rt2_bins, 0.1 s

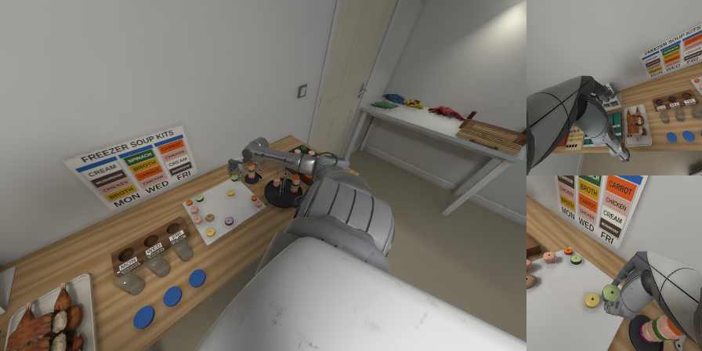R 574 -577 119, 2 29 -96, 100 -6 0, 19, tips 15 26 134, 16 75 135, 7 47 70, -11 45 61. L 473 118 636, 0 0 -100, -100 0 0, 104, tips 9 10 133, 25 -112 135, 6 -113 135, -11 -113 131. Base. Head -59 43. Camera 97 -74 765, 37 -63 -68, -86 -51 0

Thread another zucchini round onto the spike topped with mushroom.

0 115 117 135 128 128 128 245 128 128 128 128 128 128 128 128 128 128 128 128 128 128 128 128 128 128 0 128 128 128 128 128 128 128 128 128 128 128 128 128 128 128 128 128
